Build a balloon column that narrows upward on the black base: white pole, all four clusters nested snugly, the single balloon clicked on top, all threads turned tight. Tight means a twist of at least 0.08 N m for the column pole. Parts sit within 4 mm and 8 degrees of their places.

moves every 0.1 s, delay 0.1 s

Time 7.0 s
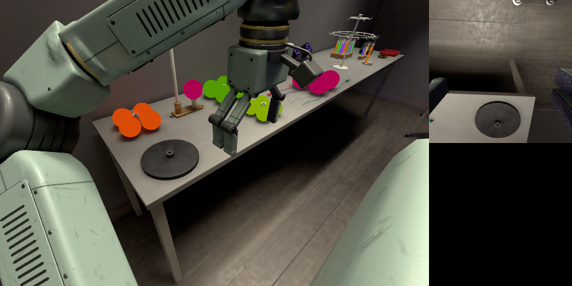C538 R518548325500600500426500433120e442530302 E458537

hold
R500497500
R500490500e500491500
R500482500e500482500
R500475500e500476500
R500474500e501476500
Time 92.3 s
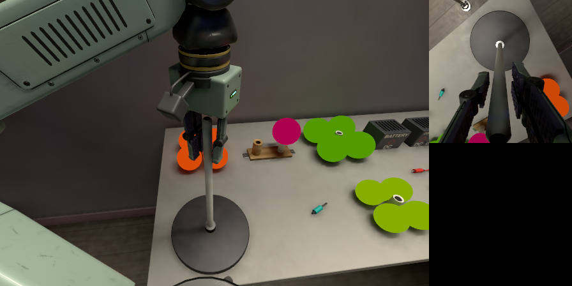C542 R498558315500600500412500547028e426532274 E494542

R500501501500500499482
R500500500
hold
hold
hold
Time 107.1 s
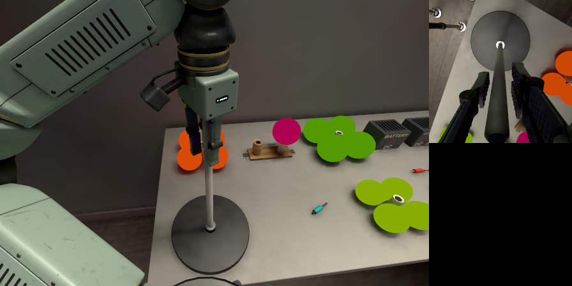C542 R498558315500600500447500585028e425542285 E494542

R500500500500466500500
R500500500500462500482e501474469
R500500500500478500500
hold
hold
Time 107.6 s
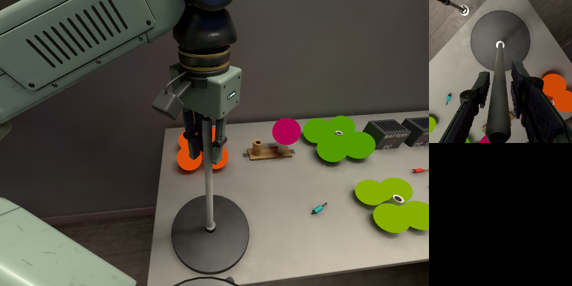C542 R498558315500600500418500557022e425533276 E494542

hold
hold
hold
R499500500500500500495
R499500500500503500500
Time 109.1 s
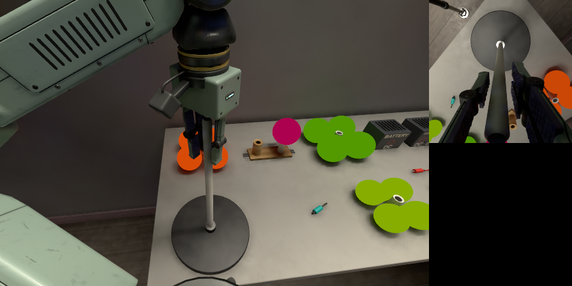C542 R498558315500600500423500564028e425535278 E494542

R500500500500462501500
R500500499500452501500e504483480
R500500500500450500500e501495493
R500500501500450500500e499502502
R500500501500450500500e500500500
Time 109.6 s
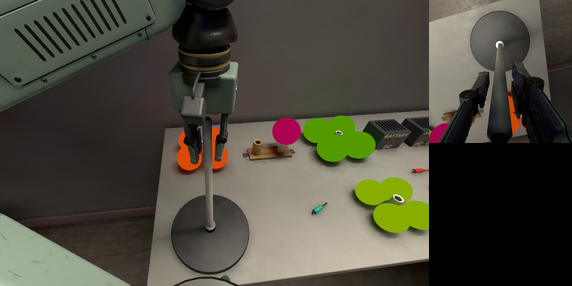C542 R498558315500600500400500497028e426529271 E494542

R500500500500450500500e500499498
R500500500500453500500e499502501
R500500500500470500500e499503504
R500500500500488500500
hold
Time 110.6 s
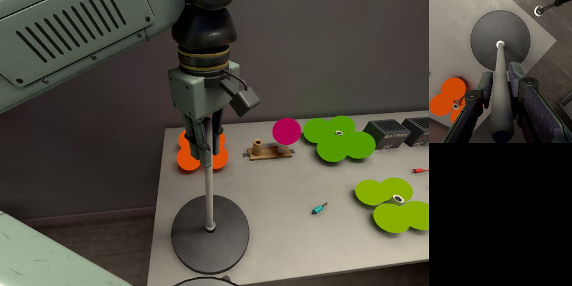C542 R498558315500600500427500432015e426530272 E494542

hold
R500500500500500500495
R500500500500500500504
hold
hold
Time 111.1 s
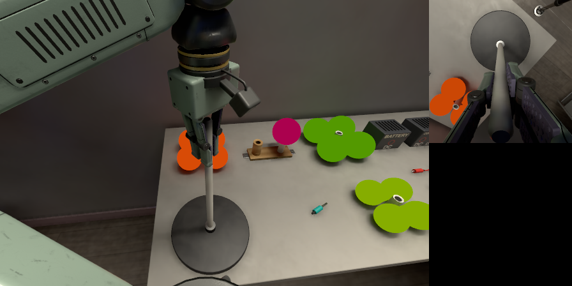C542 R498558315500600500427500432014e426530272 E494542

R500500500500523500500
R501501500500546500500e496527532
R500501500500558500500e498521525
R500501500500558500500e499509510
R500501499500557500500e499504503
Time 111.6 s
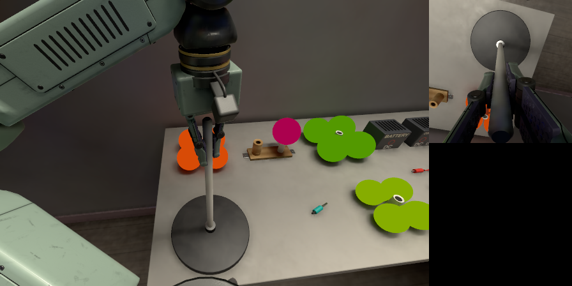C542 R498558315500600500402500478014e425537280 E494542

R500501500500558500500e500506506
R499501500500558500500e500512514
R499501501500555500500e500511512
R499501501500535500500e500505505
hold
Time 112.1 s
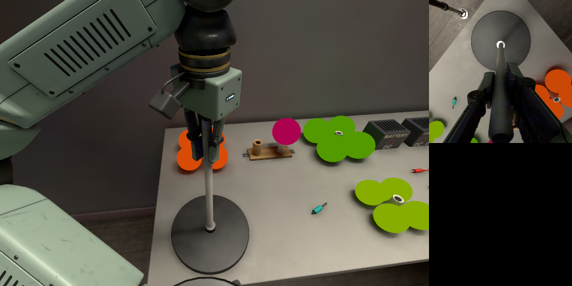C542 R498559315500600500435500576014e425541285 E494542

hold
hold
R499501501500500500514
hold
hold
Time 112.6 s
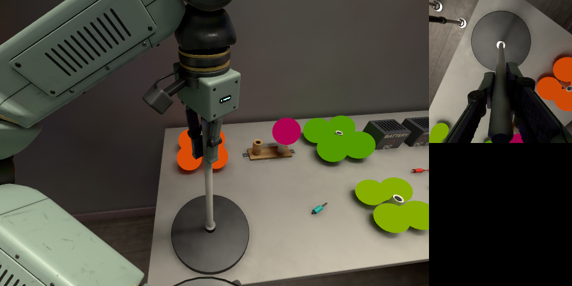C542 R498559315500600500440500580017e425541285 E494542

hold
hold
hold
R500500500500488500500
R500500500500465500500e500477473
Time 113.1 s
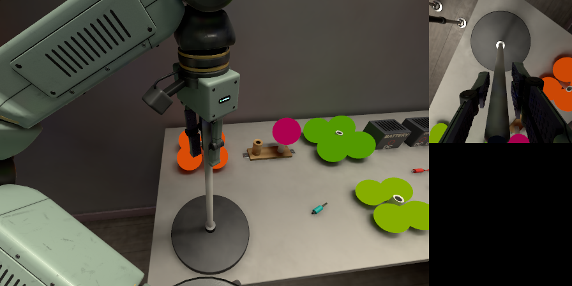C542 R498559315500600500438500579028e425541285 E494542

R500499500500449500500
R500499500500443500500
R500500500500442500500e503485482
R500501500500442500500e500498496
R500500501500443500500e500501501
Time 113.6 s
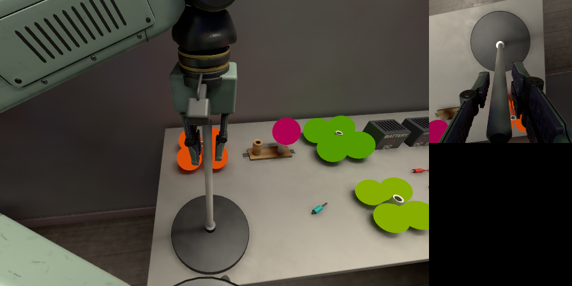C542 R498559315500600500400500498028e426529271 E494542

R500500500500442500500e501498498
R500500500500441500500e500500500
R500500500500441500500e499502502
R500500500500443500500e500501502
R500500500500442501500e501498499
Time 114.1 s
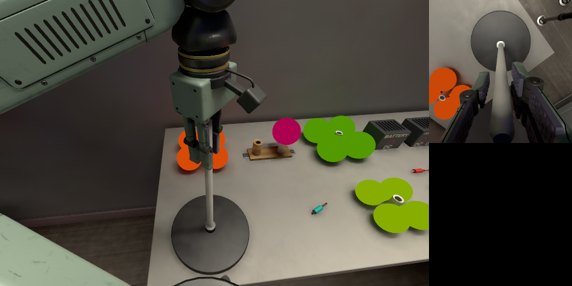C542 R498559315500600500461500408028e426530271 E494542

R500500500500441501500e501498498
R500500500500442500500e499502502
R500500500500454500500e498506506
R500500500500477500500
R500500500500494500500
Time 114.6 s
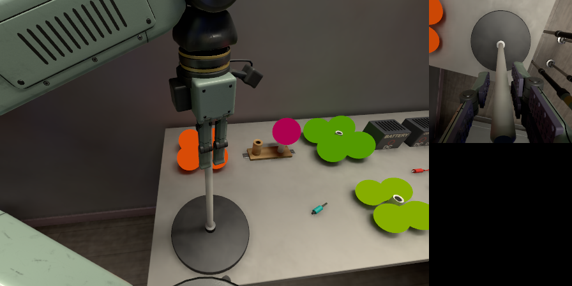C542 R498559315500600500542500409028e426530272 E494542

hold
R500500500500500500482
hold
hold
hold
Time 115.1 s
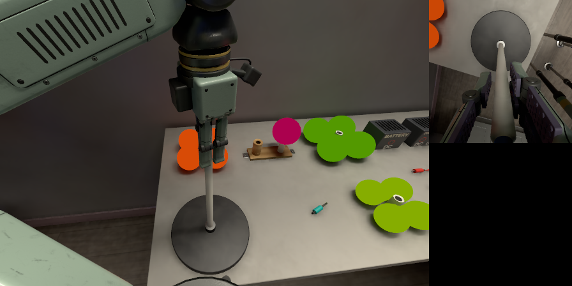C542 R498559315500600500542500409016e426530272 E494542

hold
hold
hold
R499500501500500500496
R499500501500500500505
hold
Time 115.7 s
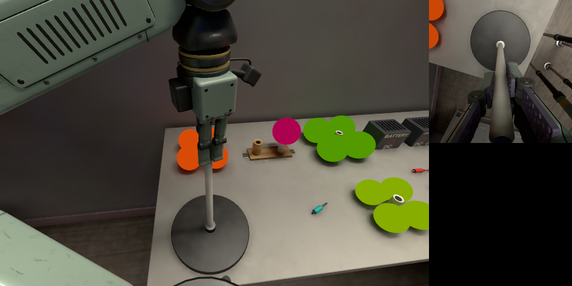C542 R498559315500600500542500409014e426530272 E494542

hold
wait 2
R500501500500523500500
R500501500500547500500e496528533
R499501501500558500500e497523526
R500501501500559500500e499510512
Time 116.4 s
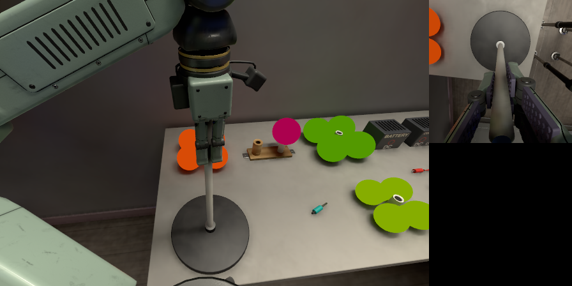C542 R498559315500600500502500400014e425538280 E494542

R500501501501559500500e500499499
R499501501500559500500e499498496
R499501501500559500500e500500499
R500501501500560500500e500502502
R499501500501559500500e500502503
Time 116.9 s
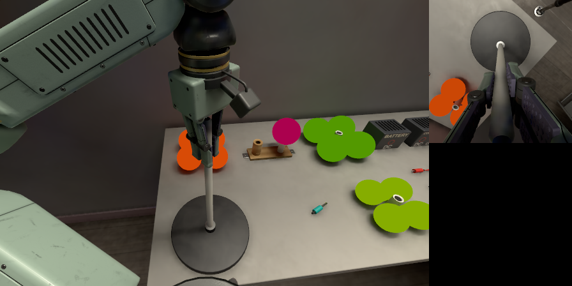C542 R498559315500600500420500440014e425538280 E494542

R499501501501559500500e499502502
R499501501500559500500e500500500
R499501501500559500500e501503503
R499500501500560500500e500511512
R499500501501555500500e501512514
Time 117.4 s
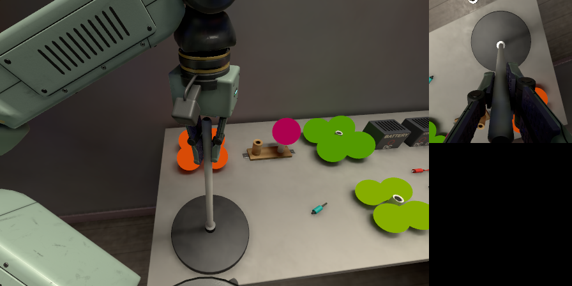C542 R498559315500600500408500538014e425538281 E494542

R499500501501536500500e501507509
R499500501501514500500
hold
R500500501500501500500
R500500501500501500526
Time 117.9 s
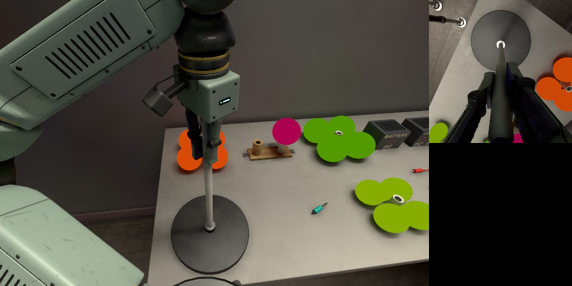C542 R498559315500600500439500579013e425542285 E494542

hold
hold
hold
R500500500
hold
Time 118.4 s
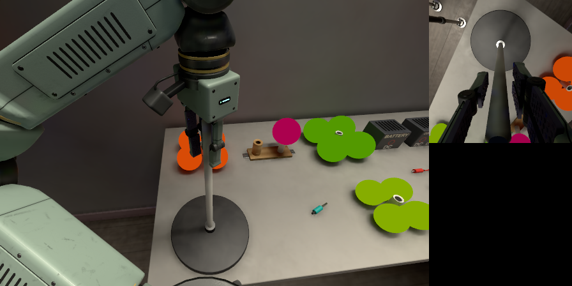C542 R498559315500600500440500580035e425542286 E494542

hold
hold
R494500496500499500540e496498490
R488500491500499500540e492498480
R480500485500500500540e488500470
R476500480500501500540e486501462
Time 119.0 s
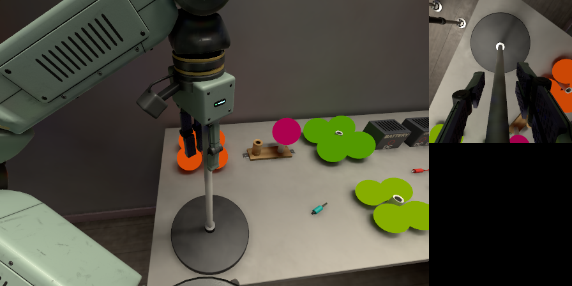C542 R496559313500600500439500579040e423542282 E494542

R475500472500500500540e486501455
R479500467500500500540e488502454
R488500463500500501540e492500459
R497500464499500500540e496500471
R502500471499500500540e498500481
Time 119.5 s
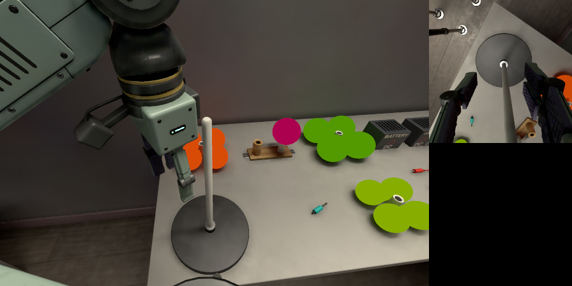C542 R485559297500600501440499580068e416543257 E494542

R502500481499500500540e499500489
R501500490499500500539
hold
hold
hold
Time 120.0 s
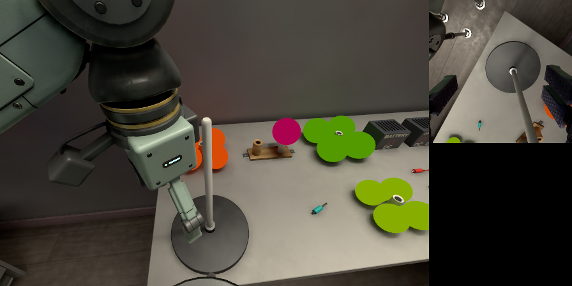C542 R486559289500600500440500580112e416543254 E494542

hold
B500498500
B497495500
B493491500
B489486500
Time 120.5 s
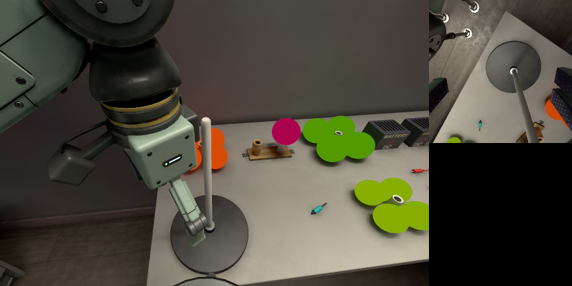C542 R486559289500600500440500580120e417543253 E494542

R501499499 B485481501
B481477501
B477472501
B473468500
B471464501
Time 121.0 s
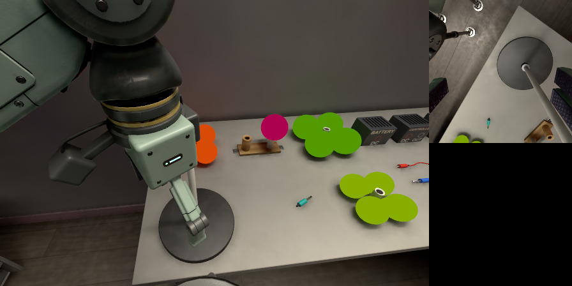C542 R486559289500600500440500580120e416543254 E494542

B469462501
B467459501
B465458501
B464456501
B464456501
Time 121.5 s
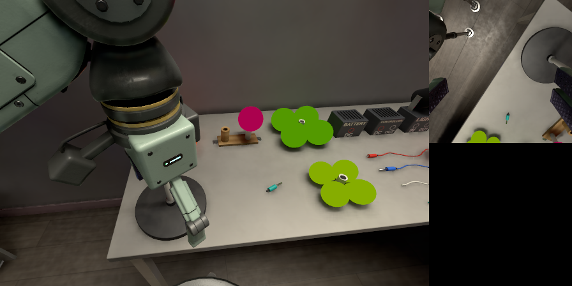C542 R486559289500600500440500580120e416543254 E494542

B463455501
B463456501
B465457501
B466458501
B467459501
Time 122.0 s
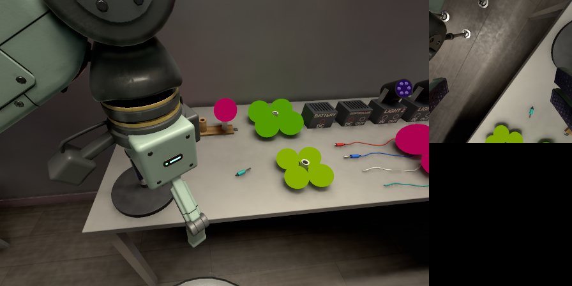C542 R486559290500600500440500580120e416543254 E494542

B469462501
B472466501
B475469501
B479474500
B483479500
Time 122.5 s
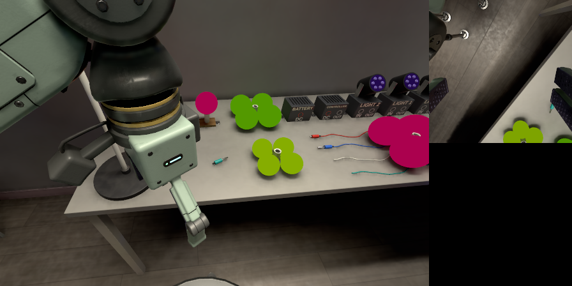C542 R486559290500600500440500580120e417543253 E494542

B486483500
B489487501
B493492500
hold
hold
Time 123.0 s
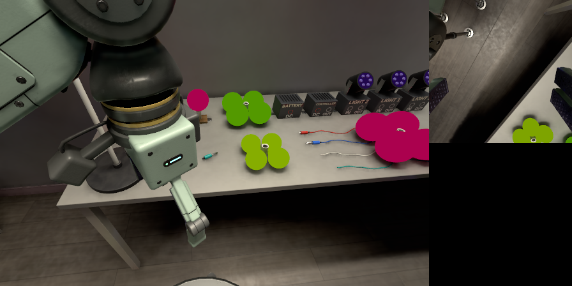C542 R486559290500600500440500580120e416543254 E494542

hold
hold
hold
E505498
E525489
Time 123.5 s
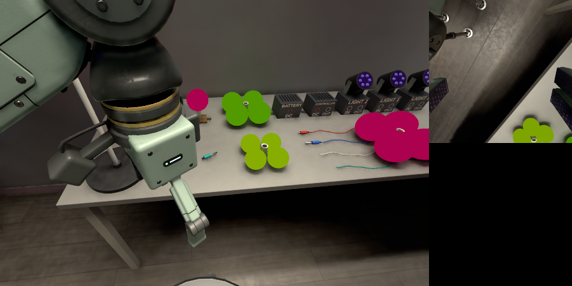C542 R486559289500600500440500580120e416543254 E494542

E555476
E583463
E596457
E585462
E556475
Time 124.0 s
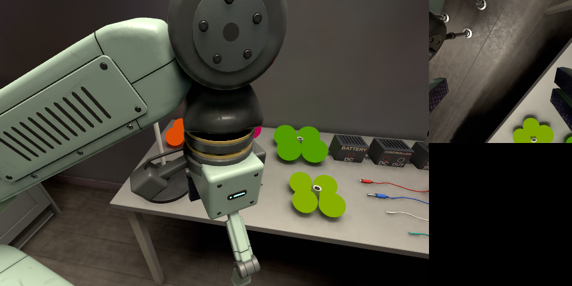C534 R506562290500600500469500595120e428546278 E513534

hold
hold
hold
hold
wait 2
R505506505500497499500
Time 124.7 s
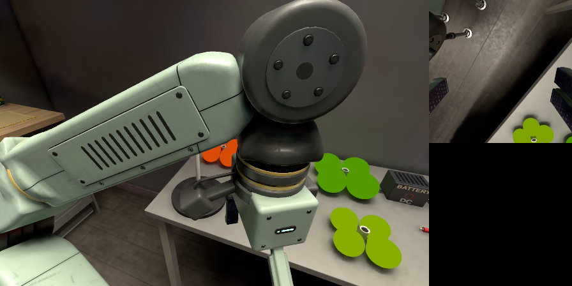C530 R514564288500600500482500598120e436547288 E521530

R512514511500493498500
R522525520500488496500e503501504
R529532526500484495500e504500506
R533537531500482494500e506500509
R536540533501480493500e508499511
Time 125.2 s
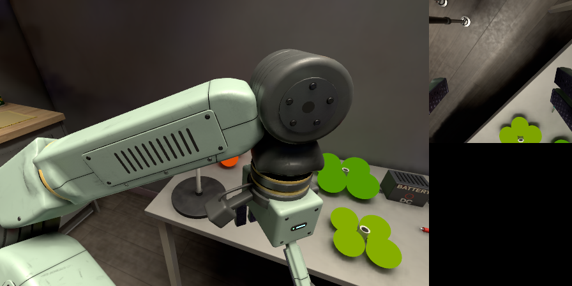C530 R524574297505600500464502593120e438547291 E521530

R539542533501478493500e512504520
R540540532501478493500e516512529
R543539529500477492500e519510529
R546538528500475491500e521502525
R549534523499474490500
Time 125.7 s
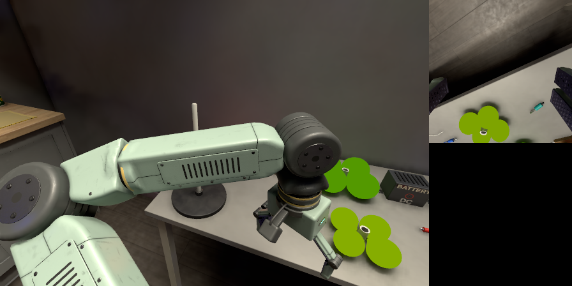C530 R545596313516599503432509572120e447549304 E521530

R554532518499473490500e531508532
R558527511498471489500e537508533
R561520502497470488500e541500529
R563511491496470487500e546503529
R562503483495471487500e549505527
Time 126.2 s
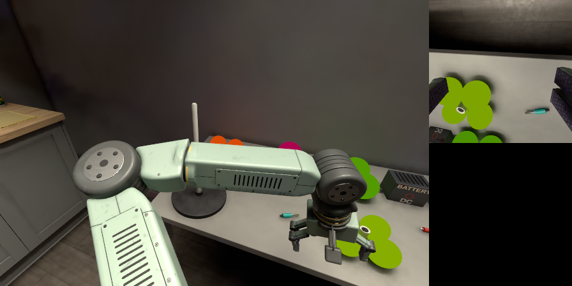C530 R571609319529595509409524535120e463551317 E521530

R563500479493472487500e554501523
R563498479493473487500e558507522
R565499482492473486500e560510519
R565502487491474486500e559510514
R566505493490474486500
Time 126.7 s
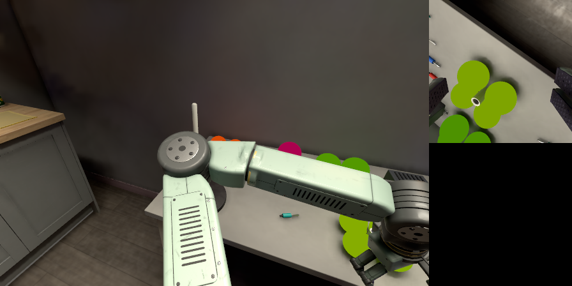C530 R606610309544588517414547480120e498554330 E521530

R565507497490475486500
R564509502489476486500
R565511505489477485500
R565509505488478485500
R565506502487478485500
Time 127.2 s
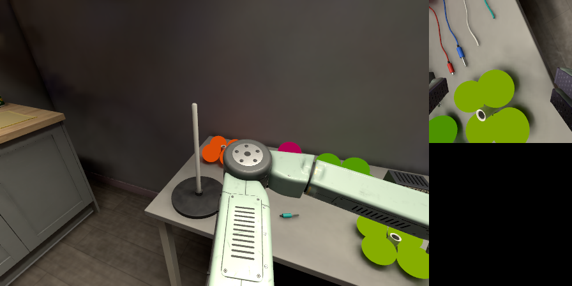C530 R640615309556580522445555438120e525563332 E521530

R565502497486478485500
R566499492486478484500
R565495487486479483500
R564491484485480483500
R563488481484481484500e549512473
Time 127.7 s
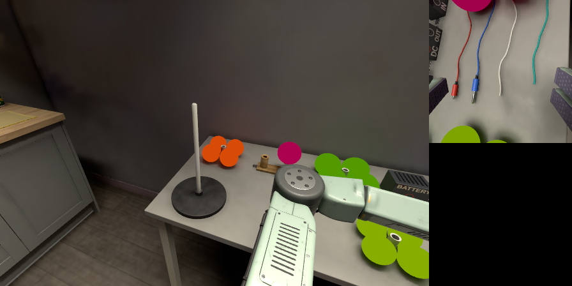C530 R670616307565571525483547413120e546573326 E521530

R561487479485482484500e547507469
R561484476485482484500e547510464
R558483475485483484500e546510460
R555482475486484485500e544509456
R547484477488486487500e537505457
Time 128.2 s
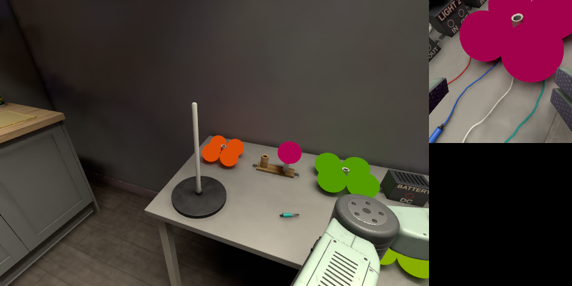C530 R704607294575559531526517405120e576578304 E521530

R535488482490489490500
R524491488493493492500
R512494495497496495500
hold
hold
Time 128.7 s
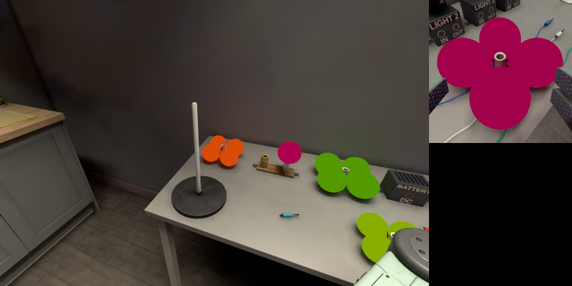C530 R718603288577553534540500408120e584579293 E521530

hold
hold
hold
R499500500
hold
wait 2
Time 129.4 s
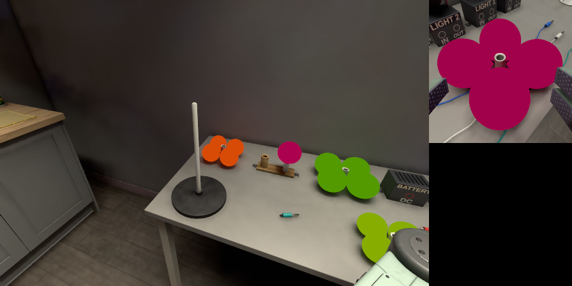C530 R718603288578553534540500409120e584579293 E521530

R504507502
R508515504
R512526506
R514532507
R513532506
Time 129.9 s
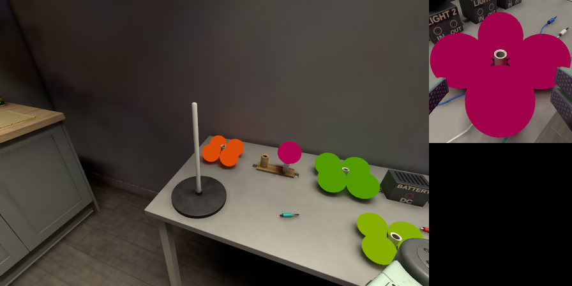C530 R722612290577553534541500409120e587584289 E521530

R509530504
R504526502
R501523501
R500519500
R500516500
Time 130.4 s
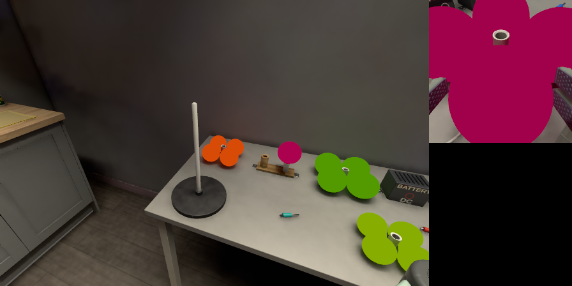C530 R725625291578553534541500409120e588590285 E521530

R500510500
hold
hold
R500501500500500500490
R500500500500500500491
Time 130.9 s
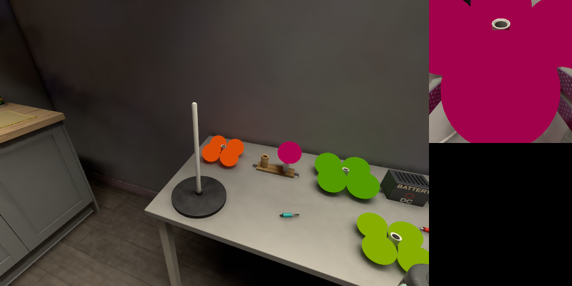C530 R725628291578553534541500409120e588591285 E521530

hold
hold
hold
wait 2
R500500500500500500490
hold
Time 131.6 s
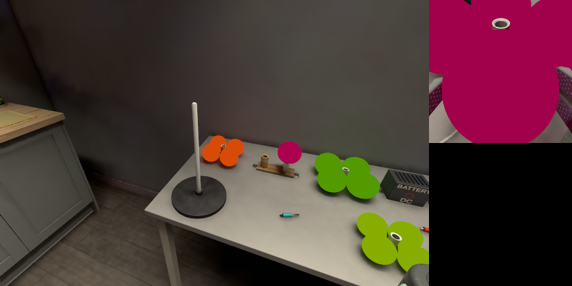C530 R725628291577553534541500409116e588591285 E521530

hold
R500498500
R500491500
R500481500
R500469500
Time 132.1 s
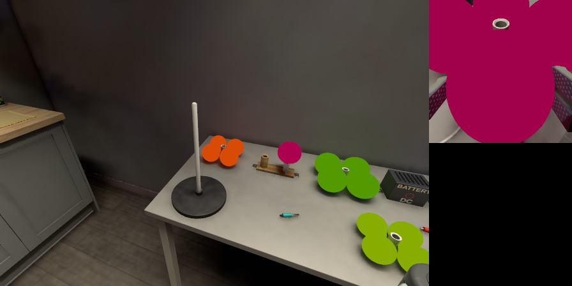C530 R725626291577553534541500409111e588590285 E521530

R500463500500500500496
R500467500500500500509
R500476500500500500490
R500488500
R500497500500500500509
